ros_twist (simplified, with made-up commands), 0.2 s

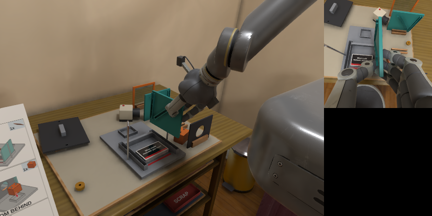R 516 -74 177, 58 1 -82, 8 -100 5, 2, tips 0 -11 175, 30 14 177, 0 14 178, -30 13 177. Base. Camera 59 363 504, 69 -57 -45, -61 -79 7

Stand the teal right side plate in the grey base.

twist: {linear: {x: -0.004, y: 0.004, z: -0.125}, angular: {x: 0.00, y: -0.01, z: -0.18}}
gripper: {position: 0.000}
thumb: {thumb_x: 0.000, thumb_y: 0.000, thumb_z: 0.000}
index: {index_x: 0.000, index_y: 0.000, index_z: 0.000}
middle: {middle_x: 0.000, middle_y: 0.000, middle_z: 0.000}
ring: {ring_x: 0.000, ring_y: 0.000, ring_z: 0.000}
cmd_vel: {linear: {x: 0.000, y: 0.000}, angular: {z: 0.00}}
